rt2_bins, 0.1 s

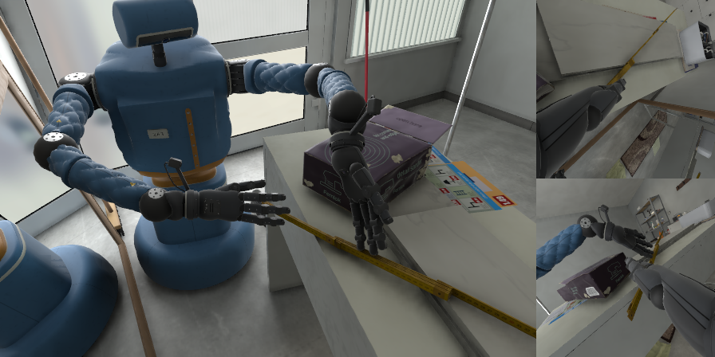R 671 181 782, -50 80 -33, 80 58 18, 29, tips 58 103 74, 33 143 96, 6 153 101, -22 144 97. L 899 280 876, 61 -74 -26, -36 -56 75, 27, tips 58 -103 74, 33 -140 100, 6 -152 101, -22 -144 97. Camera 1303 61 1264, -80 19 -57, 25 97 -2

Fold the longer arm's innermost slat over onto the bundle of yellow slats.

0 129 124 122 138 138 130 179 128 128 128 128 128 128 128 128 128 128 128 128 127 128 128 129 128 126 184 128 128 128 128 128 128 128 128 128 128 128 128
